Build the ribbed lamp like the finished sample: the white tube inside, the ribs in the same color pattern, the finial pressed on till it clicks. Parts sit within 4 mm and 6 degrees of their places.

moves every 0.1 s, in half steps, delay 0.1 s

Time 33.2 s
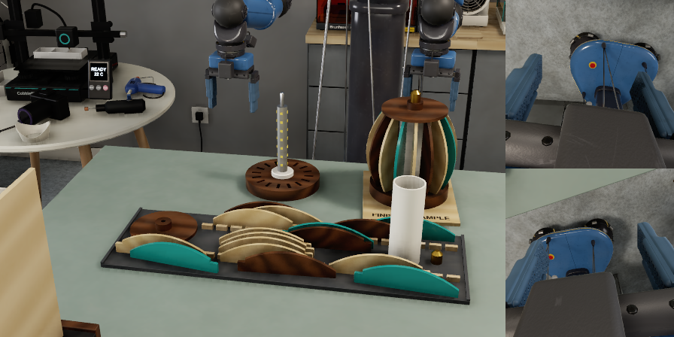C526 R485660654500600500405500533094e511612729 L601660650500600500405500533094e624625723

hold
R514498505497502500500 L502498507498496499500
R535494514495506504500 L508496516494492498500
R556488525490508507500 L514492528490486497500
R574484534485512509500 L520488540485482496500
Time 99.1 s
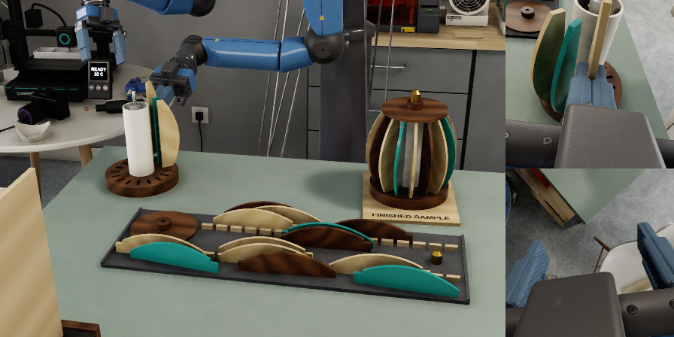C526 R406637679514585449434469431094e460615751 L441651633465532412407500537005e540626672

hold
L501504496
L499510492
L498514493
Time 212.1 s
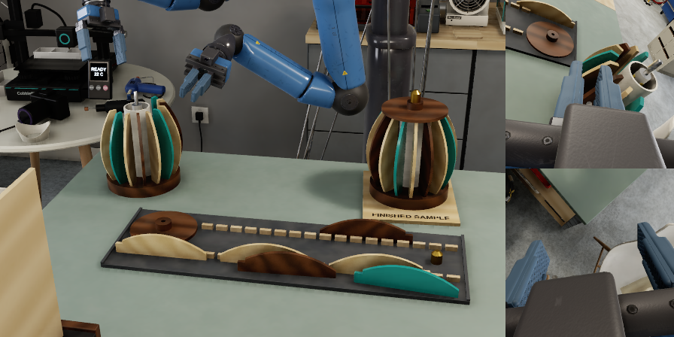C526 R407637679514585449434469431094e468609742 L462638619465528411409469526017e554658668

L497496438527476508500
L494502435528476509500
L493506434527478511500
L492512436527478511500
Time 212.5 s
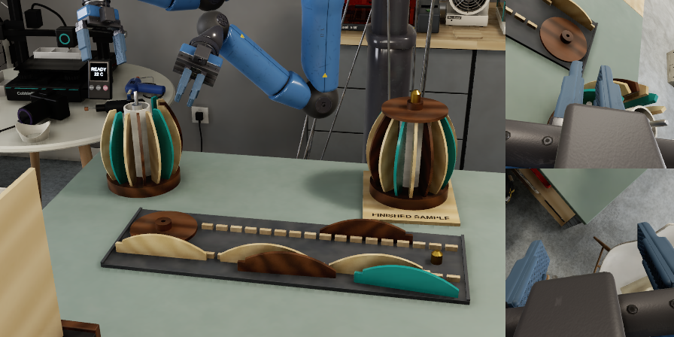C526 R407637679514585449434469431094e468609742 L462636605478545413409459502017e535660669

L492516436528478509500
L492518436528478509500
L492520436527478511500
L493522437527478511500
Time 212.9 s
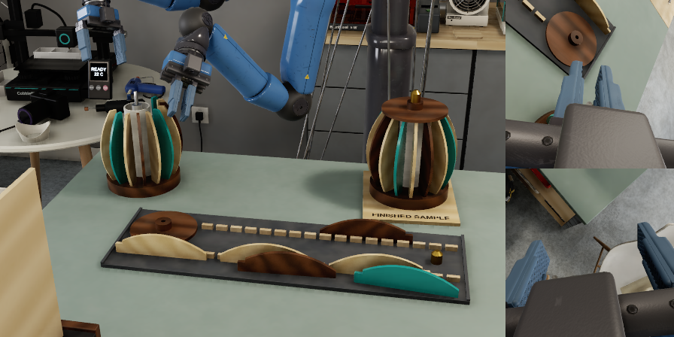C526 R407637679514585449434469431094e468609742 L459640590488562422414455477017e519658661

L492524438529478512500
L492524438529478512500
L492524438527478511500
L493526440527478511500
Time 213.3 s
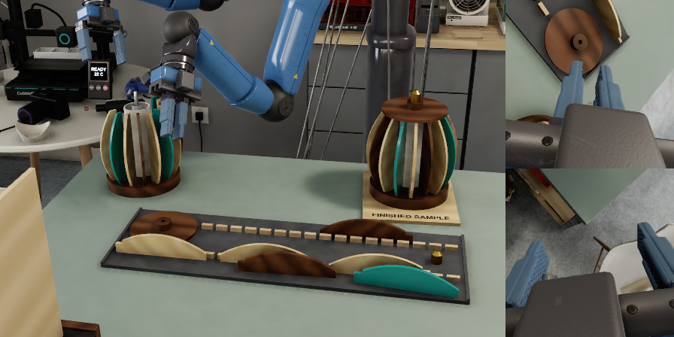C526 R407637679514585449434469431094e468609742 L458645576494576436424455453017e509654649

L492526441527480511500
L494526442529480512500
L495526444527478514500
L495526444526478512500
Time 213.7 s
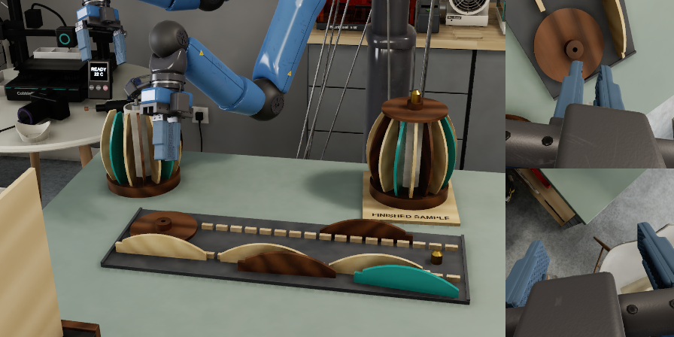C526 R407637679514585449434469431094e468609742 L456651562497588453437462433017e503647636

L496524446527480511500
L497524448529480512500
L498524450527478514500
L498524453526478512500
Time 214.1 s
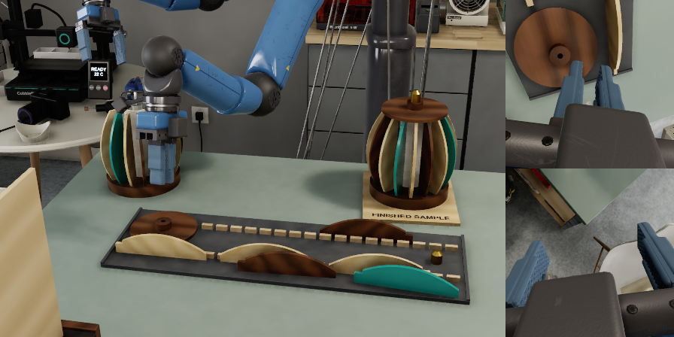C526 R407637679514585449434469431094e468609742 L455657550495596472452474416017e500639622

L498524453526480512500
L498524456526480512500
L500526460526480512500
L500526467523482510500
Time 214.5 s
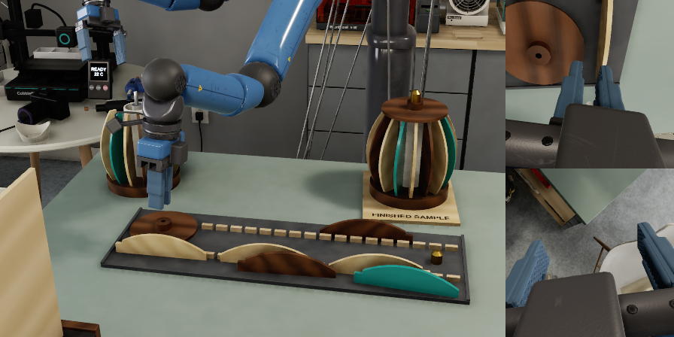C526 R407637679514585449434469431094e468609742 L454663540489599492469489406017e500629610

L499528474517486508500
L500530487509492505500
L500526497
L500514500
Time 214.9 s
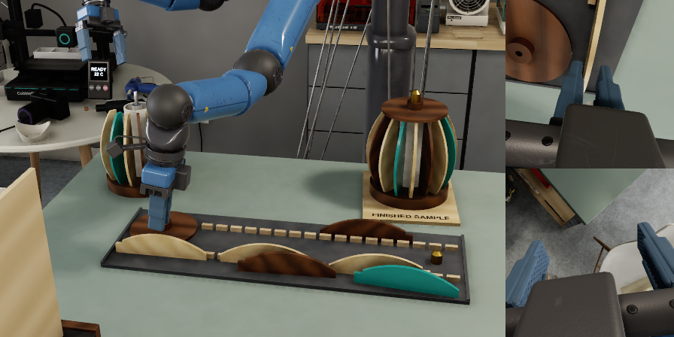C526 R407637679514585449434469431094e468609742 L454670534484599504480501402017e501620602

L500504500499500502500
hold
hold
L502518501
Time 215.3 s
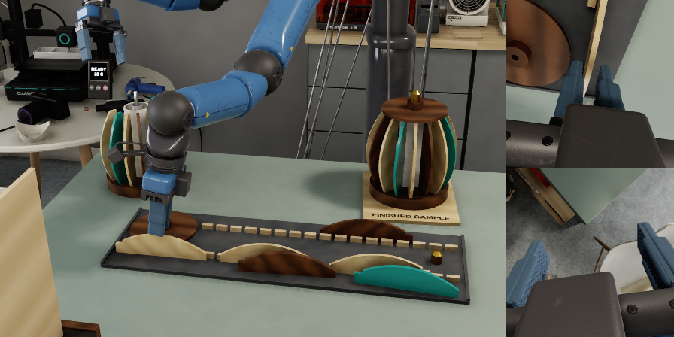C526 R407637679514585449434469431094e468609742 L454672534483598504480500402017e501621602

L502536501
L502538501
L501530498
L501516498
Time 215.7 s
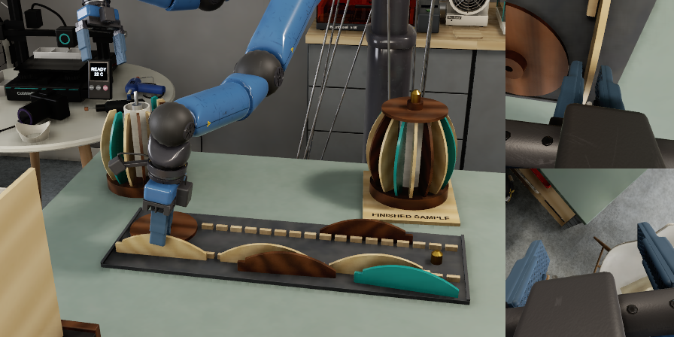C526 R407637679514585449434469431094e468609742 L454678534483598504480500402017e501621603

L500504500
hold
L502498501500500500483
hold
hold
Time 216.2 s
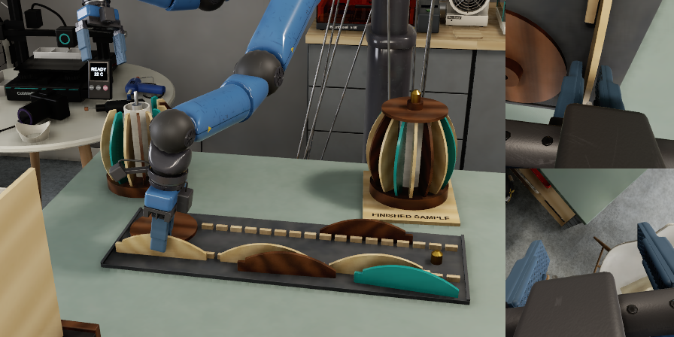C526 R407637679514585449434469431094e468609742 L454680534483599504480500402017e501621603

L500500500
hold
hold
hold
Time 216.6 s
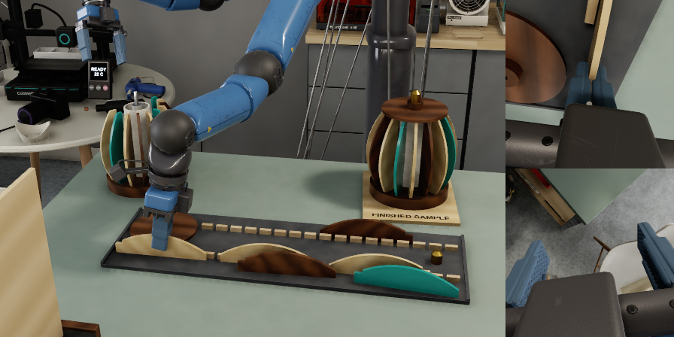C526 R407637679514585449434469431094e468609742 L454680534483599504480500402005e501621603

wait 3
L500474500
L500448503
L505438509495504496500
L508440519489508494500
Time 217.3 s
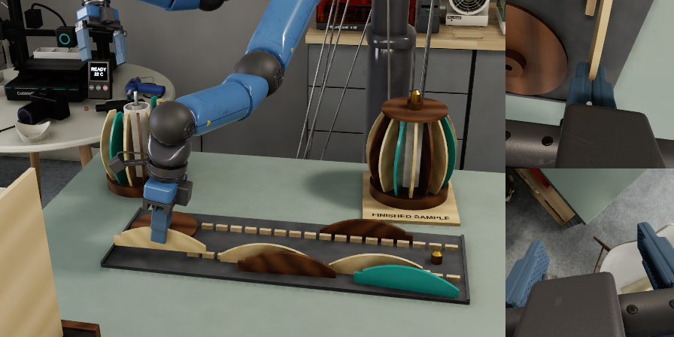C526 R407637679514585449434469431094e468609742 L454675534483598503480500402005e501621603

L512456530482514491500
L517474541474520488500
L521482549473522486500
L520484553473522486500
